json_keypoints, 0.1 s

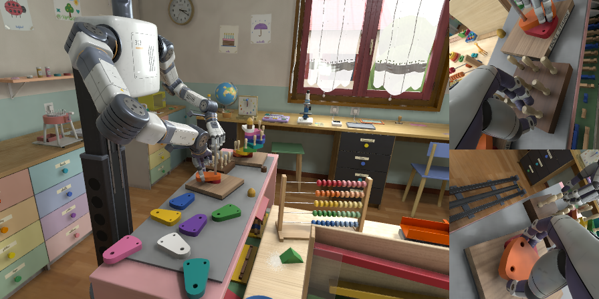R 352 1 864, 19 9 -98, -38 93 1, 58, tips 14 12 124, 23 86 125, 6 83 125, -10 43 56, -22 42 51. L 312 254 886, 0 0 -100, -63 78 0, 14, tips 15 -32 125, 24 -61 126, 7 -61 126, -10 -40 66, -21 -39 60. Base. Camera 725 -971 1322, -26 91 -32, 96 28 1
{"right": {"points": [330.1, -9.5, 981.4, 367.2, -35.3, 863.6, 337.6, 37.0, 864.3], "thumb": [14.4, 11.6, 124.4], "index": [23.2, 86.4, 125.4], "middle": [6.0, 83.3, 125.4], "ring": [-10.1, 43.0, 56.0], "little": [-21.9, 41.8, 50.6]}, "left": {"points": [312.0, 254.2, 1005.7, 301.7, 267.4, 885.7, 322.9, 241.0, 885.8], "thumb": [15.1, -32.4, 124.7], "index": [23.8, -61.2, 125.8], "middle": [6.8, -61.4, 125.5], "ring": [-9.8, -40.0, 66.4], "little": [-20.9, -39.0, 59.9]}, "base": [0.0, 0.0, 0.000]}

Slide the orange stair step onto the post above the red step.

{"right": {"points": [330.1, -9.6, 980.2, 368.0, -38.5, 862.3, 337.0, 39.3, 863.1], "thumb": [14.4, 7.6, 124.4], "index": [23.2, 90.4, 125.4], "middle": [6.0, 87.3, 125.4], "ring": [-10.5, 42.6, 55.9], "little": [-21.2, 41.0, 51.1]}, "left": {"points": [312.2, 254.2, 1005.8, 304.7, 263.7, 885.7, 320.2, 244.7, 885.8], "thumb": [15.1, -38.4, 124.7], "index": [23.8, -55.2, 125.8], "middle": [6.8, -55.4, 125.5], "ring": [-10.0, -40.9, 66.0], "little": [-20.6, -39.1, 59.9]}, "base": [0.0, 0.1, 0.000]}
